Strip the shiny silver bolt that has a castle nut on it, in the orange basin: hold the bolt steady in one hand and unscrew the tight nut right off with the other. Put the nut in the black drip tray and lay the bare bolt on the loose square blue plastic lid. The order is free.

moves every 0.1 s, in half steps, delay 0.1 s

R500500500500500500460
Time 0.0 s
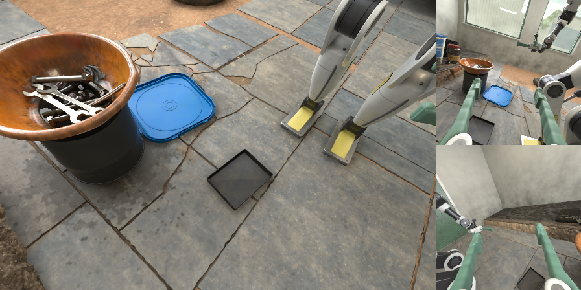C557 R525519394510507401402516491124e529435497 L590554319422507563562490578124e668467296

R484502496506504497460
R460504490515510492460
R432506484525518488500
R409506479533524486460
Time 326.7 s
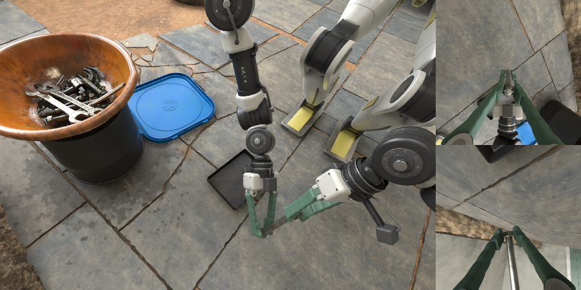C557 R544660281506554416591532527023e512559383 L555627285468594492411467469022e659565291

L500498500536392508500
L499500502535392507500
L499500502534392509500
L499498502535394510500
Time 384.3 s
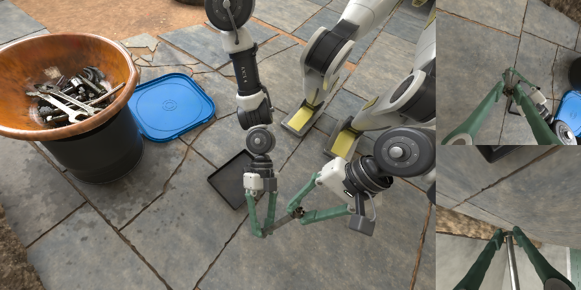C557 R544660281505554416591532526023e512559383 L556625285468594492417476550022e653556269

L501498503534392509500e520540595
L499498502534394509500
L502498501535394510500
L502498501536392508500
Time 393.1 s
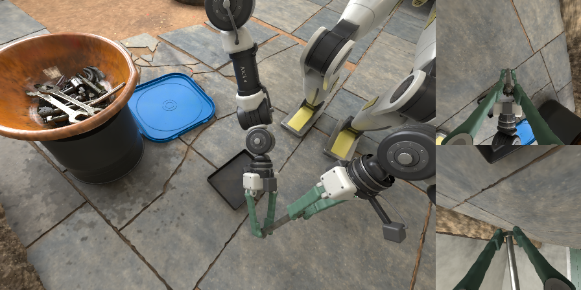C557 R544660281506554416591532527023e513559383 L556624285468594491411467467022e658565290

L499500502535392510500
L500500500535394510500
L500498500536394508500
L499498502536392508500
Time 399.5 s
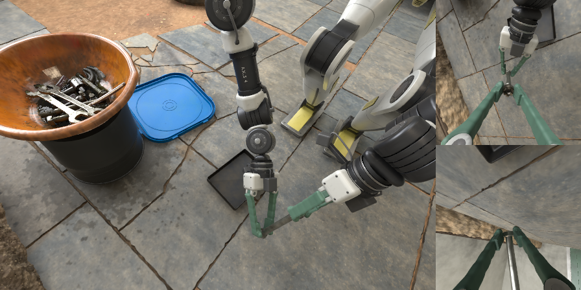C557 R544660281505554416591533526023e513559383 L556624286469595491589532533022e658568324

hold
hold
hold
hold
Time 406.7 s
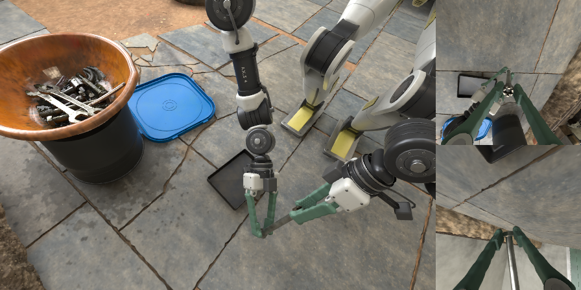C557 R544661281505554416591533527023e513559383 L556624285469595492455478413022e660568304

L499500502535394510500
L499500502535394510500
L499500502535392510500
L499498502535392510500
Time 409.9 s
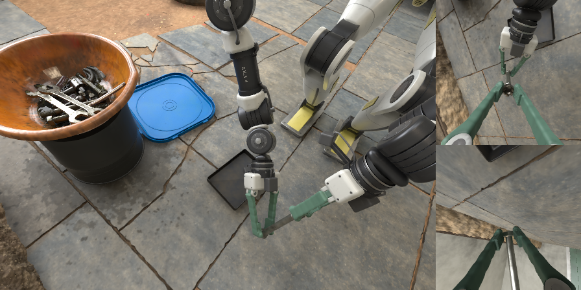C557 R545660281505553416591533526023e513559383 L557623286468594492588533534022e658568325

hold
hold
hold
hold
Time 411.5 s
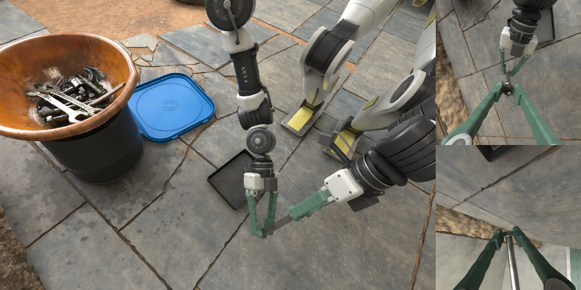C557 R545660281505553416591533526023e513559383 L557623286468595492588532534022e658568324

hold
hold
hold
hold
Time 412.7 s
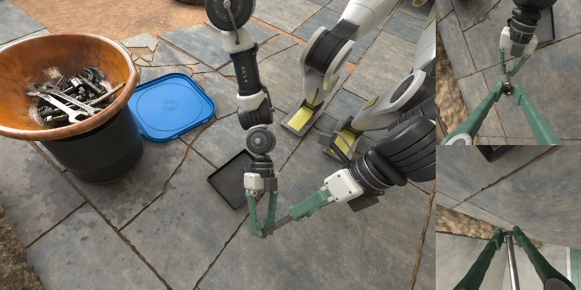C557 R545660281505553416591533526023e513559383 L557623286468595492588532534022e658568324

hold
hold
hold
hold
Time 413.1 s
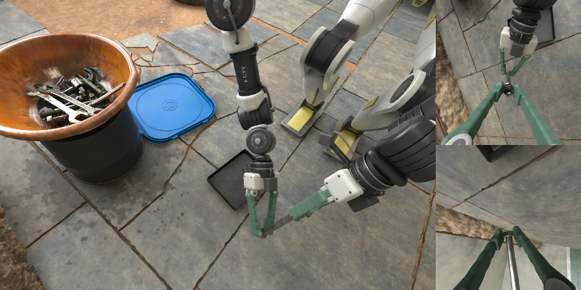C557 R545660281505553416591533526023e513559383 L556623286468595492588532534022e658568324

hold
hold
hold
hold
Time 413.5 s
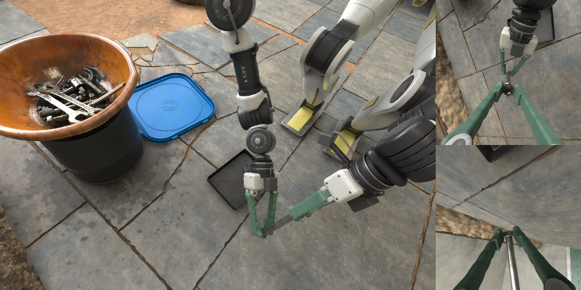C557 R545660281505553416591533526023e513559383 L556623286468595492588532534022e658568324

L500500500500500500518
L498504499498506499500
L498502499488534496500
L500502500478564495500
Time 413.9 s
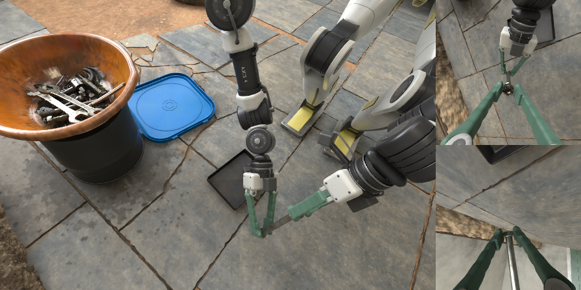C557 R544661281505554416591533526023e513559383 L556624286469595492590532529037e658568324

L500500500470588493500
L500500500466602491500
L500500500465606490500
L502500501466606491500
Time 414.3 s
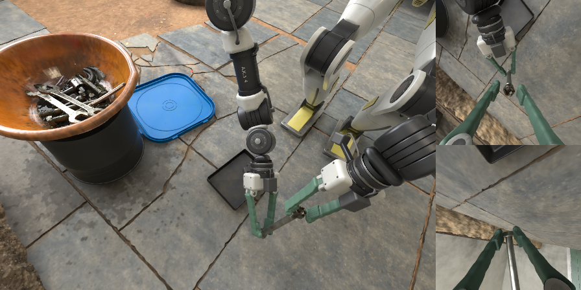C557 R544661281505554416591533526023e513559383 L556624286469595491588525460041e662569318

L500500500466608491500
L500500500466608491500
L500500500465606490500e493498462
L500500500465606490500
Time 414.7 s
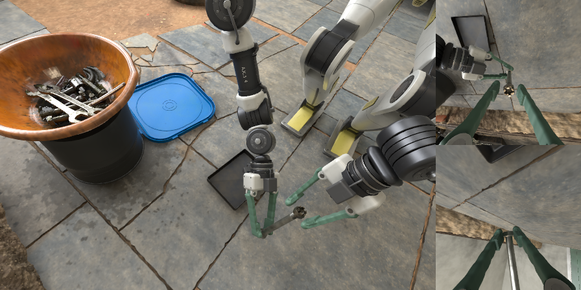C557 R544661281505554416591533526023e513559383 L556624286468594491533502406041e662568311

L500500500465606488500
L499500502467606489500
L499500502467608489500
L499502502466608491500
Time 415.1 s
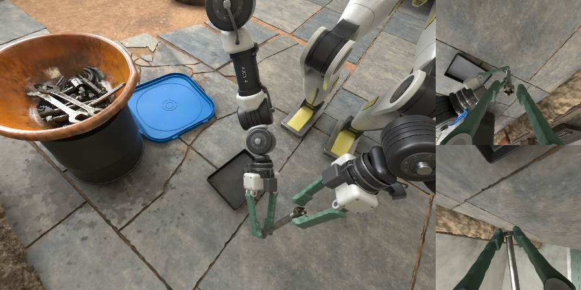C557 R544661281505554416591533526023e513559383 L556624286469595491456477413041e660567301

L500500500466606491500e484482421
L500500500467606489500
L498500499465606488500
L500502500465606490500
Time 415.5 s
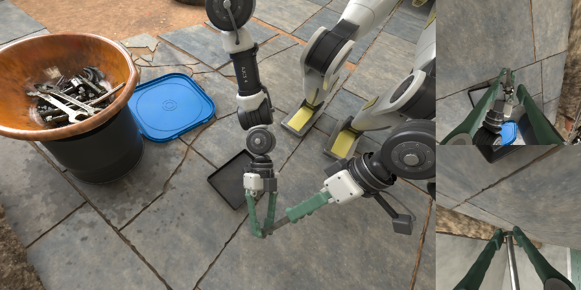C557 R544661281505554416591533526023e513559383 L556623286468594491411467468041e657564288

L500502500466606491500
L500500500467608489500
L500500500467608489500
L500500500467606489500
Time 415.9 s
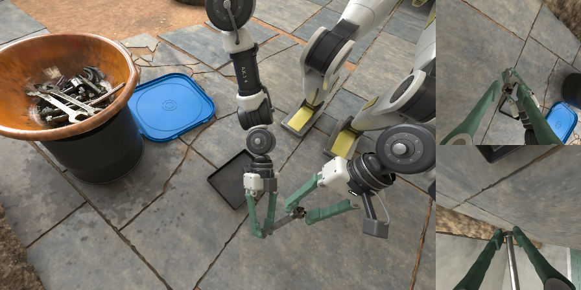C557 R544661281505554416591533526023e513559383 L556623286468594491421479558041e652553265

L500500500466606491500
L500500500466606491500
L500500500469596490500
L500498500474580493500
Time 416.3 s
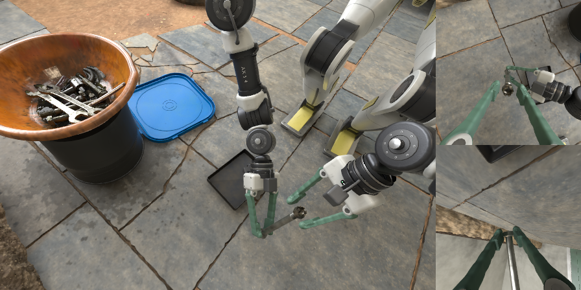C557 R544661281505554416591533526023e513559383 L556624286468594491485504599041e646544254

L500500500485548494500
L500500500495518497500
hold
hold
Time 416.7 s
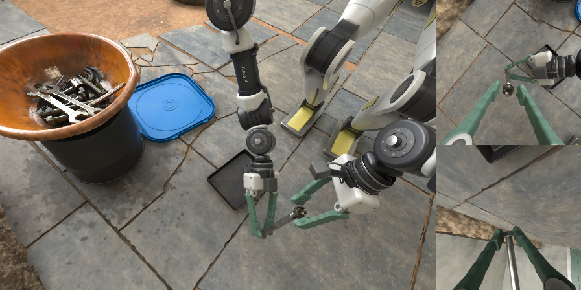C557 R544661281505554416591533526023e513559383 L556624286469595491515514598040e644541251

hold
hold
hold
hold
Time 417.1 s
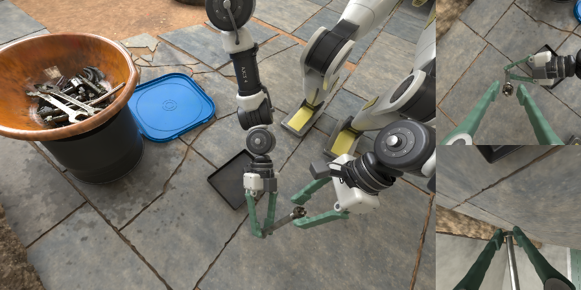C557 R544661281505554416591533526023e513559383 L556624286469595492515514598040e644541251

L500500500500500500460
hold
hold
hold
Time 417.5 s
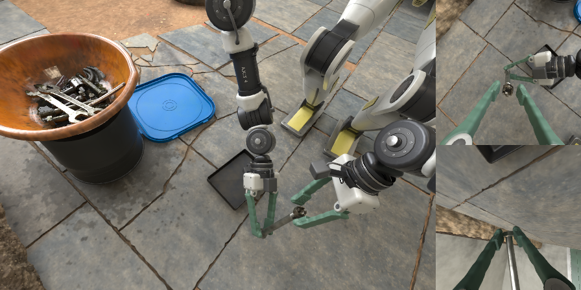C557 R544661281505554416591533526023e513559383 L556624286469595492515514598028e644541251

hold
hold
hold
hold
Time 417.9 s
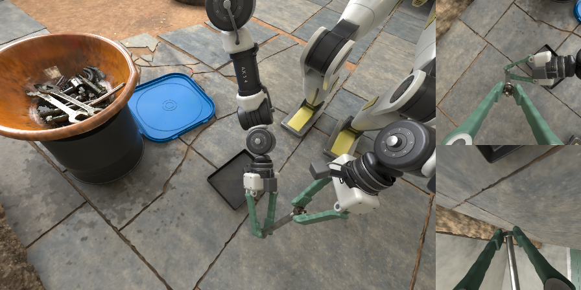C557 R544661281505554416591533526023e513559383 L556624286469595492515513598022e644541251

hold
L500500500508476502500
L500500500520444506500
L500498500528416508500
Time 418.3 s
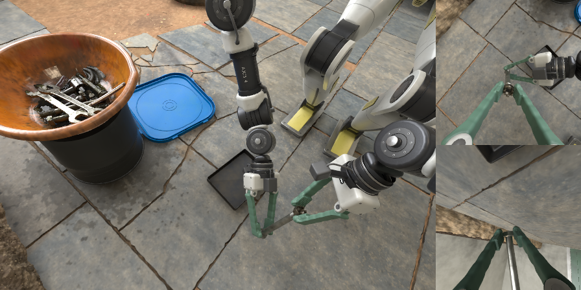C557 R544661281505554416591533526023e513559383 L556624286469595492502509600022e646544253

L500498500532402508500e529546552
L499500502534396509500
L501500503535392510500
L502500501535392510500
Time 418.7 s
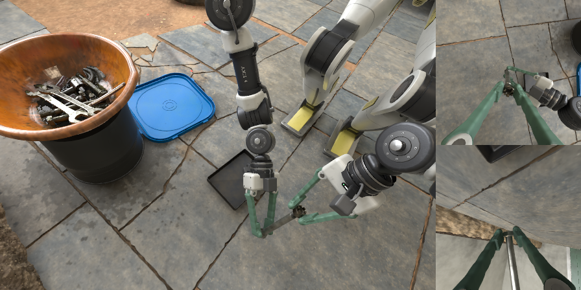C557 R544660281505554416591533526023e513559383 L556623286468594491436485576022e652553265

L500500500536392508500
L500500500536392508500
L500500500535392510500
L502500501534394509500
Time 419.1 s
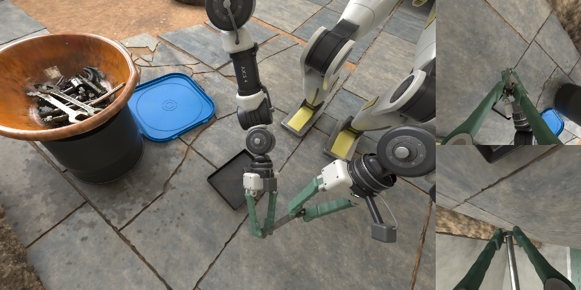C557 R544660281505554416591532526023e513559383 L556623286468595492405468501022e656562281

L502500501535394507500
L499500502536392508500
L499500502535392510500
L499500502535394510500
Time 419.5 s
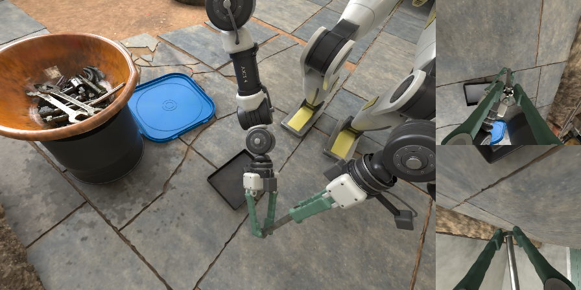C557 R544661281505554416591532527023e513559383 L556623286468594492438473427022e660567299

L500500500536394508500
L499500502536392508500
L499500502535392510500
L499500502535394510500
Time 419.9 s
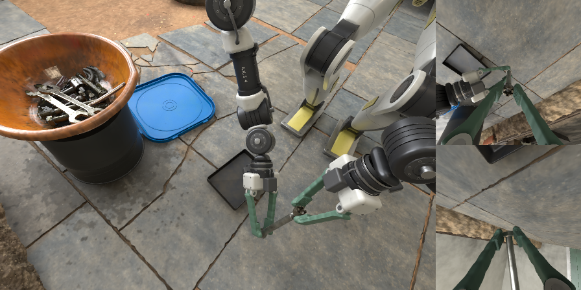C557 R544661281505554416591533527023e513559383 L556623285469595492511495401022e662568311

L499498502535394510500
L499498502535394510500
L499500502535394510500
L499498502536394508500
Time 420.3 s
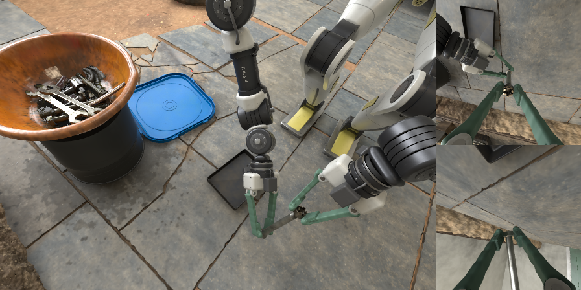C557 R544661281505554416591533526023e513559383 L556623285468594492577521440022e662569318

L499498502536394508500
L501496503532400508500
L501496503528412506500
L499496502520442504500
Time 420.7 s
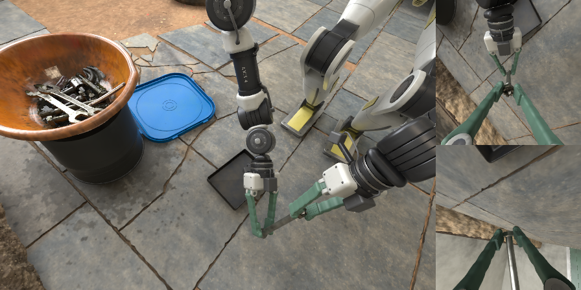C557 R545660281505553416591533526023e513559383 L557623286468594491593533515022e659568323

L499496502508476502500
hold
hold
hold
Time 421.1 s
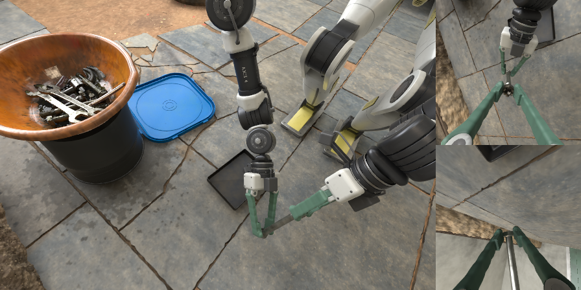C557 R545660281505553416591533526023e513559383 L557623286468594491588533534022e659568324

hold
hold
hold
hold
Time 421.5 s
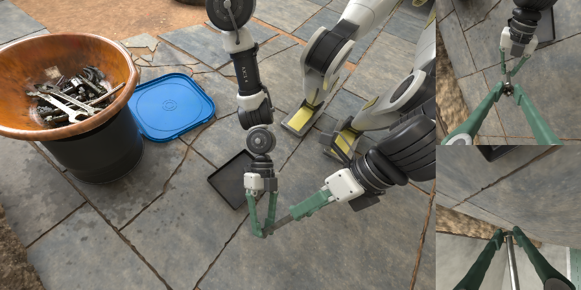C557 R545660281505553416591533526023e513559383 L557623286468594491588533534022e659568324

hold
hold
hold
hold
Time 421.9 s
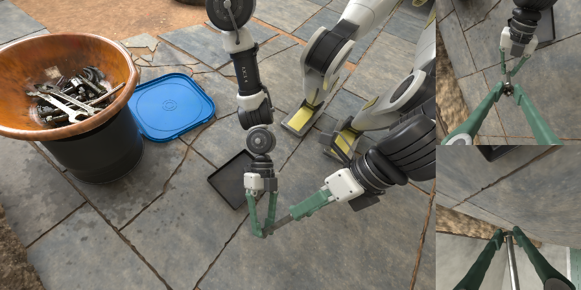C557 R545660281505553416591533526023e513559383 L557623286468594491588533534022e659568324

hold
hold
hold
hold
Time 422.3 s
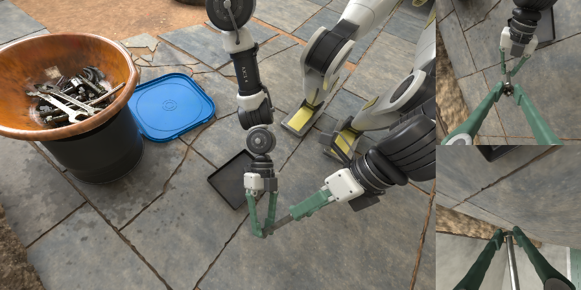C557 R545660281505553416591533526023e513559383 L557623286468594491588533534022e659568324

hold
hold
hold
hold
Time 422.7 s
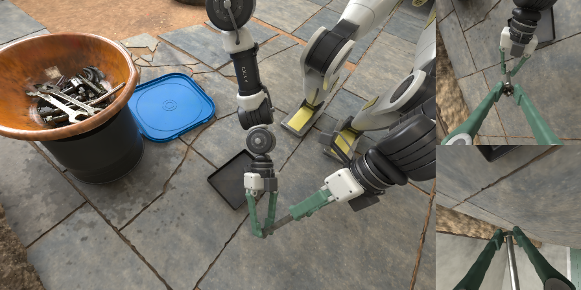C557 R545660281505553416591533526023e513559383 L557623286468594491588533534022e659568324

hold
hold
hold
hold
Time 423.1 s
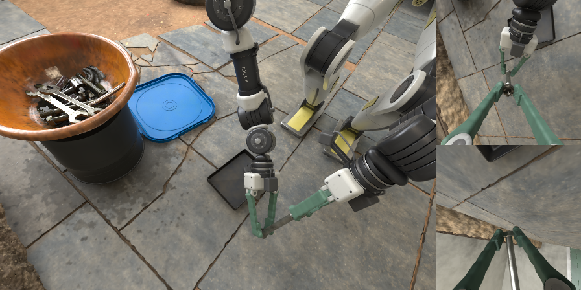C557 R545660281505553416591533526023e513559383 L557623286468594491588533534022e659568324

hold
hold
hold
hold
